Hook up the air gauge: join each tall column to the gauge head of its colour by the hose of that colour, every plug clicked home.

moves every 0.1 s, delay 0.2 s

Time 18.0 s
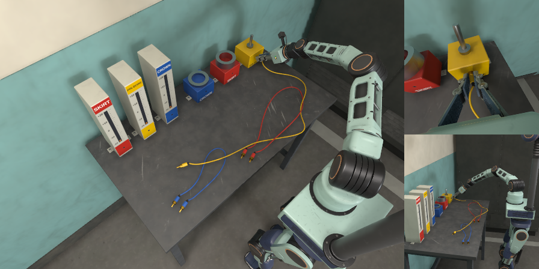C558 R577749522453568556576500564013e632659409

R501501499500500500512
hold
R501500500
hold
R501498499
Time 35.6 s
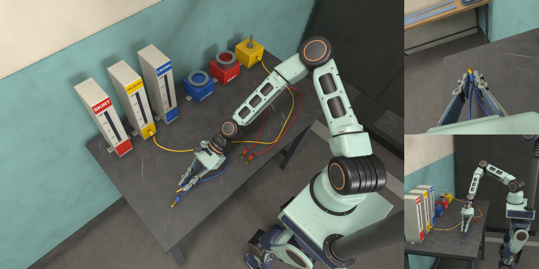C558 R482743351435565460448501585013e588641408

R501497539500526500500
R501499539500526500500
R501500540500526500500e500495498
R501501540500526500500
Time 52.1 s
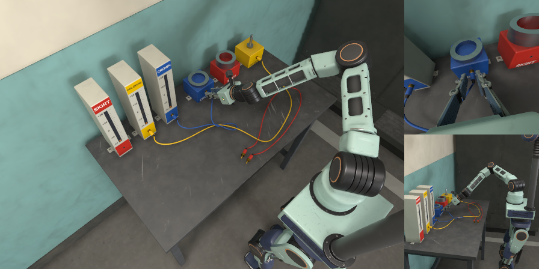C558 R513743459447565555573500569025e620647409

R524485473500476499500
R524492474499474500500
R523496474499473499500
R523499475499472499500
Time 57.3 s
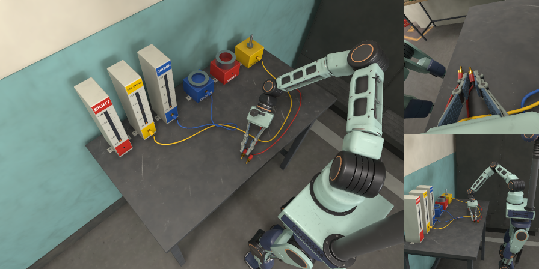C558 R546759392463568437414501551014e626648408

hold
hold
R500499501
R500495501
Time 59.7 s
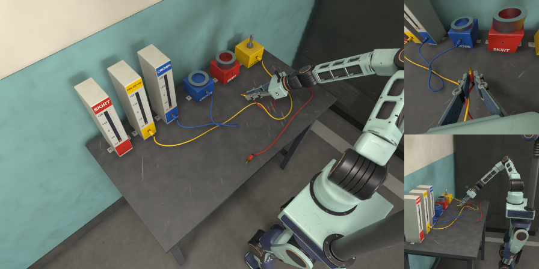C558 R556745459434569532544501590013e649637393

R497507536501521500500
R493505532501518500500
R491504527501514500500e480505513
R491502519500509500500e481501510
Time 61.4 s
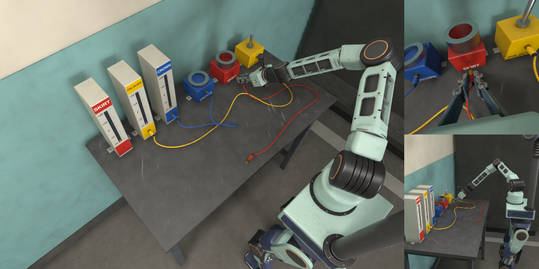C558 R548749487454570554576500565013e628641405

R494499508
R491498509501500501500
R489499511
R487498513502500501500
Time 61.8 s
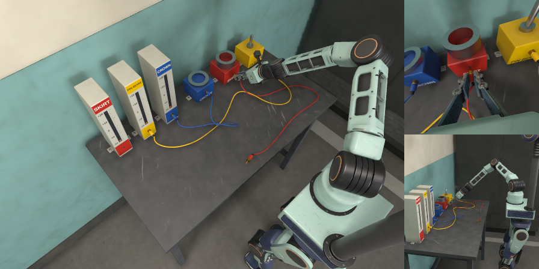C558 R545749490454570554576500565013e624641407

R487497513503500501500
R486497514
R486497514
R487497512
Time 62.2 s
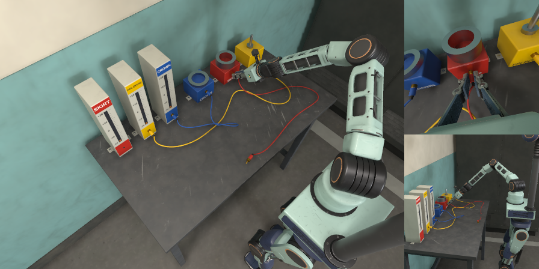C558 R543749493454570555577500564014e620641407

R488497512
R492498508
R496499504502500501500
R499500501500500501500
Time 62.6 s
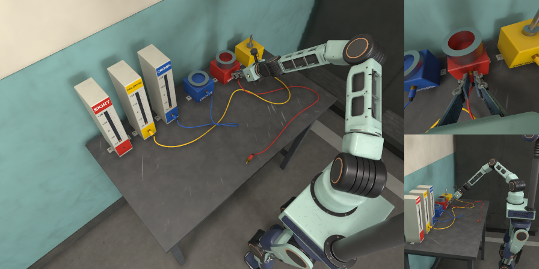C558 R543749493455571554577500564013e620641407

R501500499
R501500499500500500500
hold
hold
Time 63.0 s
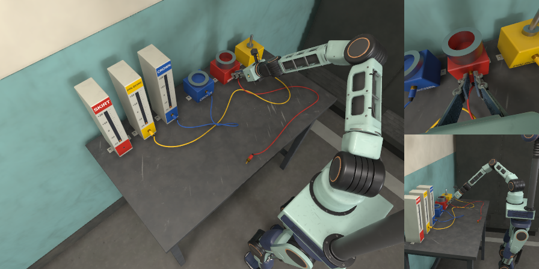C558 R543749493454570554577500564013e621641407

R501500499500500500512
hold
R501500499
hold
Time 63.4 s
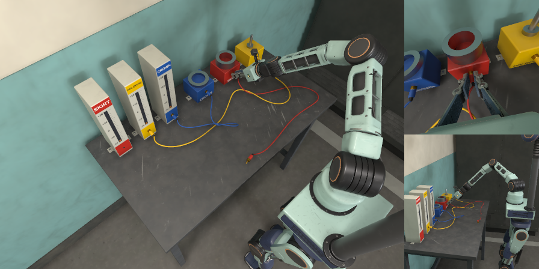C558 R543749493454570555577500564016e621641407

hold
R501497498
R504492494500498500500
R508483485500495500500
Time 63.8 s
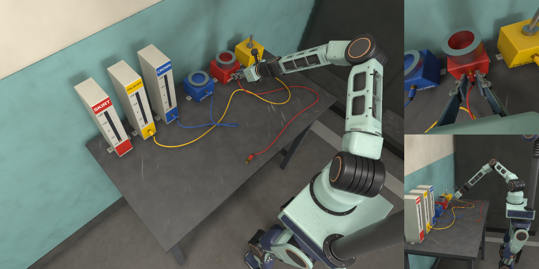C558 R544749492455570555577500564026e621640407

R512476476500491500500
R514476467500485500500
R514480460500480500500
R513486455500477500500
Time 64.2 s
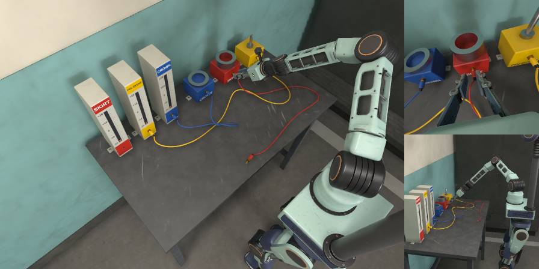C558 R547741485449570550570499571026e630632401

R512492454499475501500
R510497454499474501500
R510499454499474500500
R510501454499474500500e514501493
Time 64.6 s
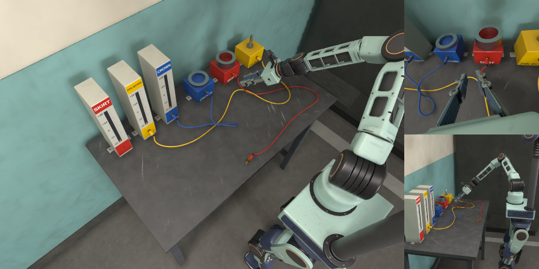C558 R553735465435570530542500591026e641627393

R510503454500473500500e513505496
R511506454499473501500e508506499
R510507454499474501500e504505501
R510509454499474500500e501506503
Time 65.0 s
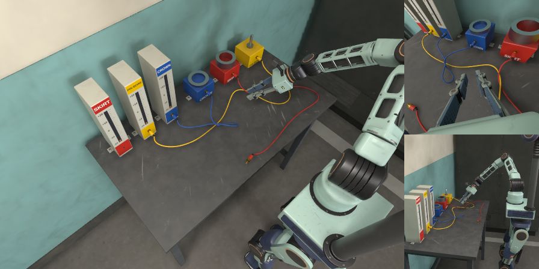C558 R557736445428570504504499600026e646628390

R510511455499474500500
R510513455499474500500
R510514455499474500500
R508514456499474500500
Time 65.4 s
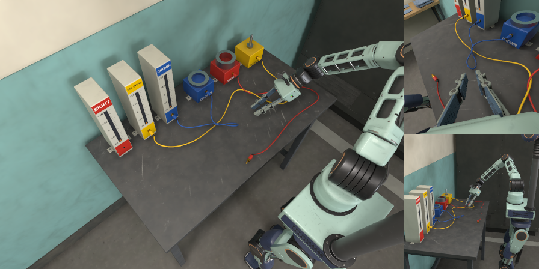C558 R561739426432569476467500594026e646630392

R506514458499476500500
R503514462499479500500e491510510
R500513468499482500500
R498510477500487500500
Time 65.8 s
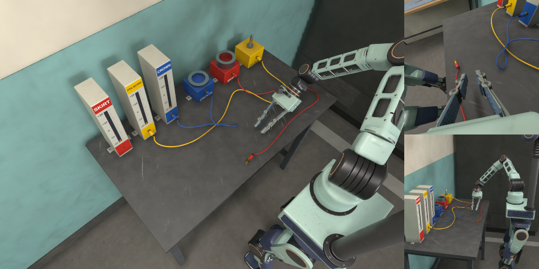C558 R563745407444568453435500576026e643634396

R496508484500491500500
R497505492500495499500
R498502497
hold
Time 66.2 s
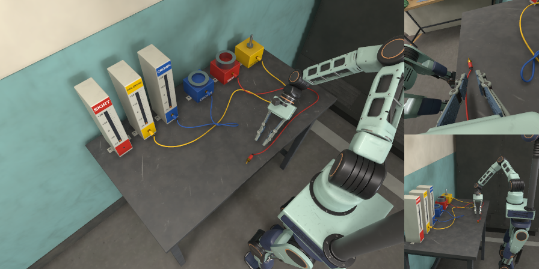C558 R562750397454568443423500563026e639636399

hold
hold
R498501498
R495502494
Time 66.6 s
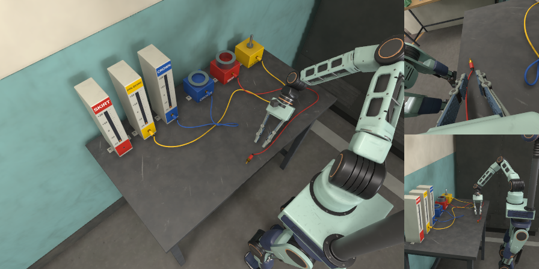C558 R562750397454568443422501563026e638636399

R490504488
R485506483499500501500
R483508480
R484510481
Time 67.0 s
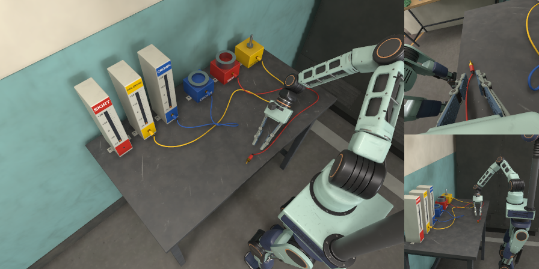C558 R558752392454568443422501563026e637636400

R488512484e496509506
R492513489e498511506
R496511495e499509504
R498509498
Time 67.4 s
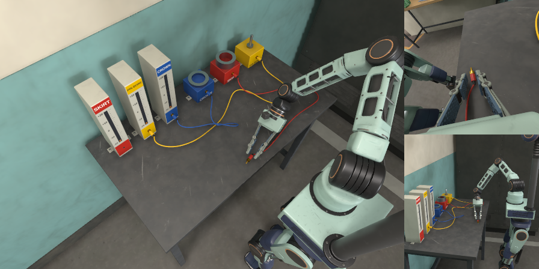C558 R552756385454567442422501563026e634640403

R499506500
hold
hold
hold
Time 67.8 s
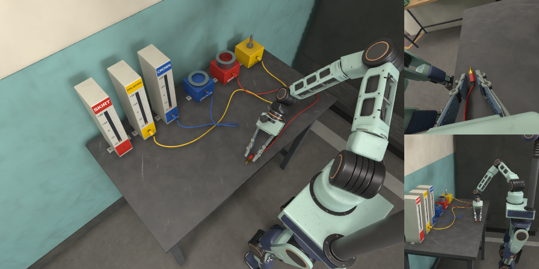C558 R552759385454567442422501563026e634642404

R500503500
R500505500
R500500500
hold
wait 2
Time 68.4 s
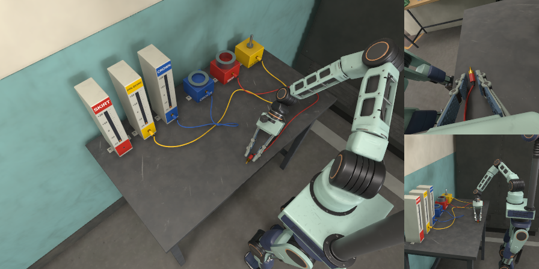C558 R552759385454567442422500563026e634642404

hold
hold
R500500500500499500490
R500500500500499500474
R500500500500500500500
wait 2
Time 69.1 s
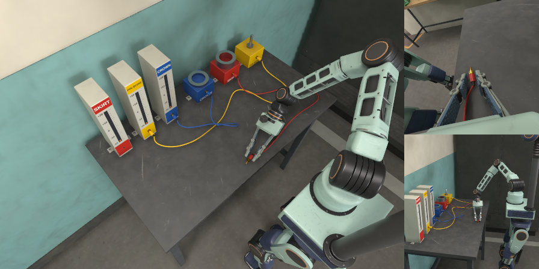C558 R552759385454568442422500562015e634642404

hold
R500499500
R500495500
R497489500500502500500
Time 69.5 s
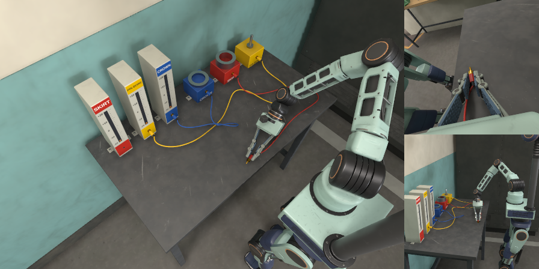C558 R552759385454568442422500563013e634642404

R489478498500506500500
R479472496500510500500
R468473494500514500500
R459478493500518501500
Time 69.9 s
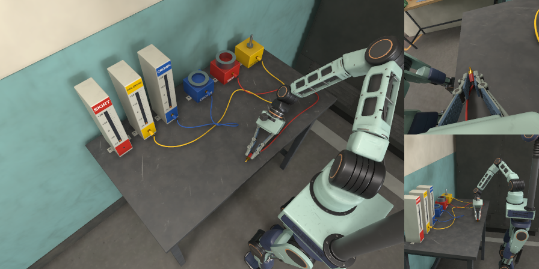C558 R549752385451568445426500567013e634635400

R453484492500520501500
R450489492500521501500
R448492492500521501500
R447495492500521501500
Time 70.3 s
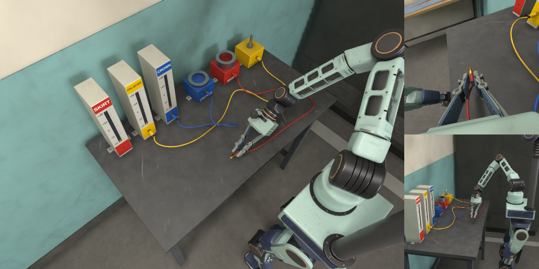C558 R530743382438568461447501585013e630630400

R447496492500522501500
R446497491500522501500
R446499491501522501500e458525518
R447500491501522501500e447526516
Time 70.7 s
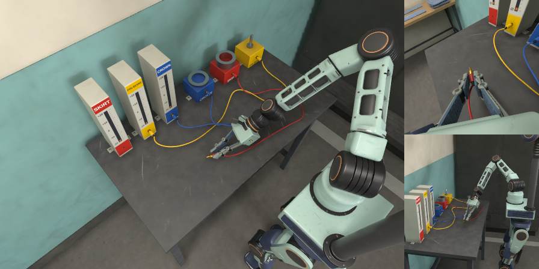C558 R507741379429568482476501597013e619636406

R445501491500522501500e439530513
R446502492500522500500e434531507
R446504491500522500500e429531500
R447506491500522501500e425528490
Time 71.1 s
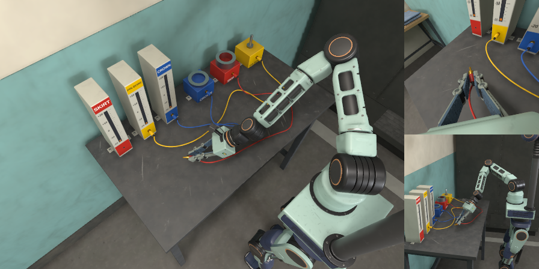C558 R484742375427568506508500600013e594647411

R447507491500521501500e426527482
R447507491500521501500e429526475
R449507493500521500500e435524470
R451507495500520500500
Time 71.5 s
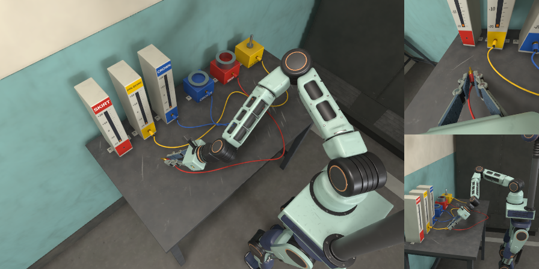C558 R461744372433568529539500592013e562658404

R454506498500519500500
R458506502501517501500
R465505506501514501500
R472504508500510501500
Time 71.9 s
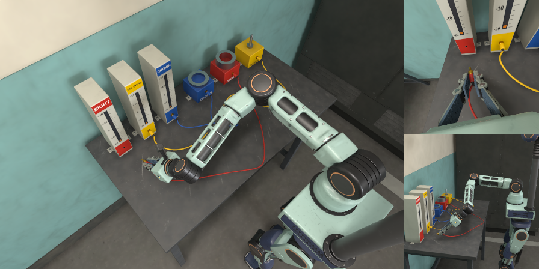C558 R441747371445569547565499576013e539667389

R480503509500507501500
R487501508500504501500
R494501505500502500500
R498500503500501500500
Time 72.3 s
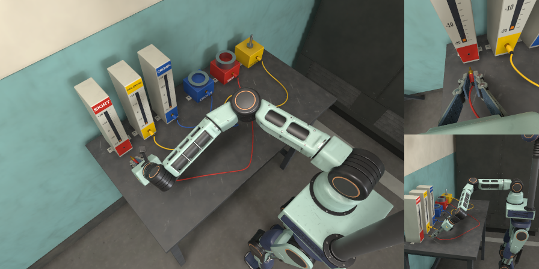C558 R430749374452568555575499566013e532670382

R499500501
hold
hold
R497500504
